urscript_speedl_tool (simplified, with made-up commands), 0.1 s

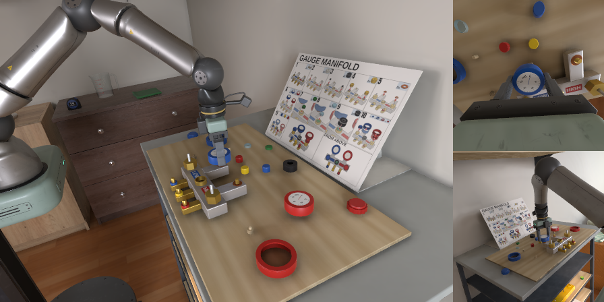R -60 368 683, 0 100 1, 18 0 -98, 62. Camera 439, -5 46 88, 99 11 0

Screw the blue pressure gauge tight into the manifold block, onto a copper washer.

speedl(in_tool([0.000, 0.000, 0.000, -0.01, 0.01, 2.15]), a=5)
rq_move(133)
